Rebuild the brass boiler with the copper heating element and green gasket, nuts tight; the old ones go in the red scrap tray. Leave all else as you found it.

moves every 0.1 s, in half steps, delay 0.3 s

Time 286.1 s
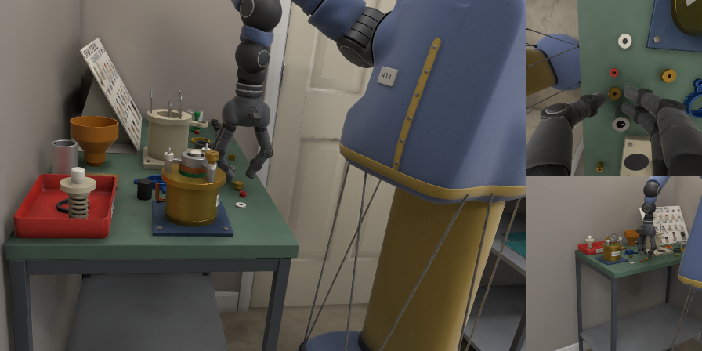C519 R497585506500600500403500476028t500474677i515525678m485524678e453433579

R504528500e474548500
R503526499e475548503
R503520499e476548505
R503512499e481542509
R503506499e488526508
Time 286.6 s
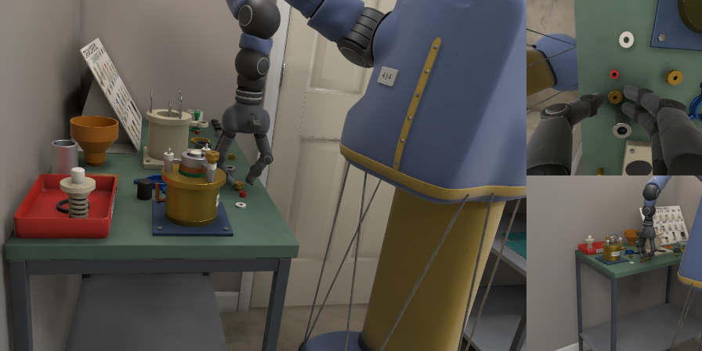C519 R497590506500600500403500476028t500474677i515525678m485524678e450439578

Re495512507
hold
hold
Rt500504500i500495500m500496500
Rt500505500i500494500
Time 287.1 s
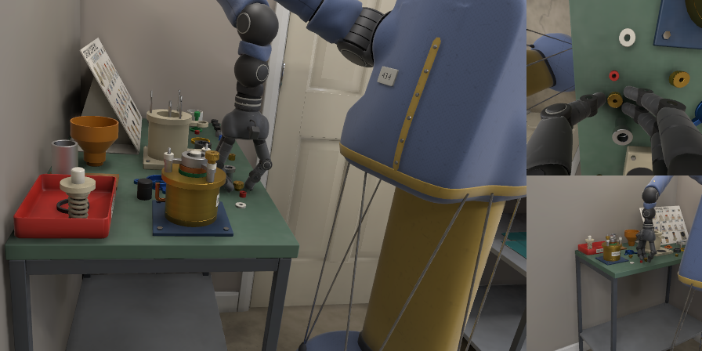C519 R497593506500600500403500476028t500474677i515525678m485524678e446446579

Rt500505500m500496500
Rt500505500i500494500m500495500
Rt500505500i500494500
Rt500502500i500494500m500495500
Ri500498499m500499500
Rt500506498i500495498m500497499
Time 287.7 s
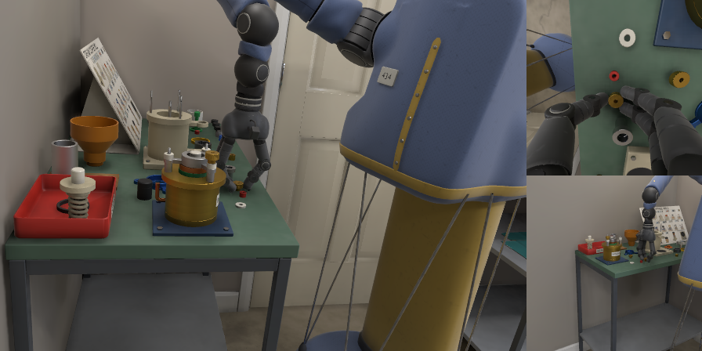C519 R497593506500600500403500476017t500480677i515519678m485519678e446446579

Rt500512495i500493496m500494497
Rt500514494i500490496m500491496
R503494499
R503482499i500489496m500491497
R503464499
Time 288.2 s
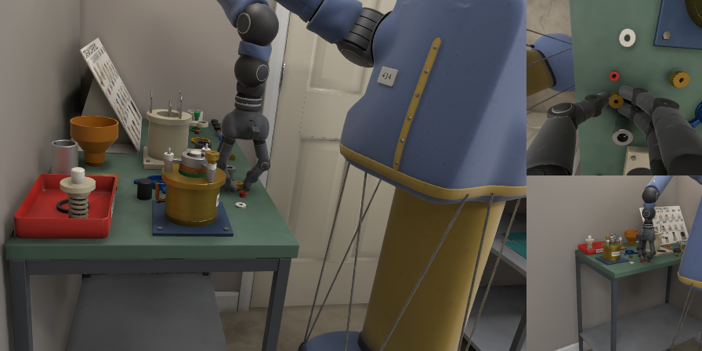C519 R497593506500600500403500476013t500482676i515517678m485517678e446446579

R500440496
R496418490500498500500
R488406478e535440532
R480406464502498501500
R471416449502496501500
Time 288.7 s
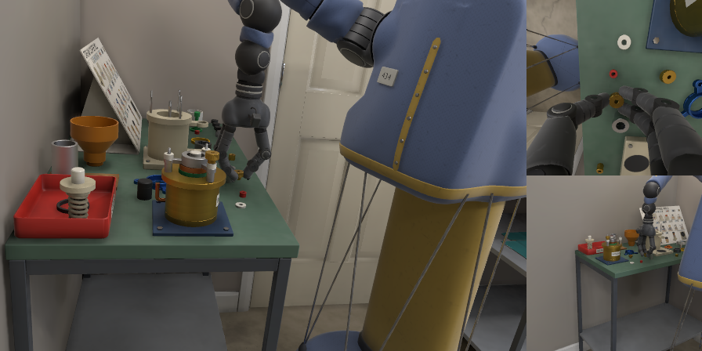C519 R497584505500600500403500476012t500483676i515517678m485517678e449441582

R462424439
R457434431500496500500e520470482
R454444427e517474470
R452452422499496502500e512482460
R449460419e509490452
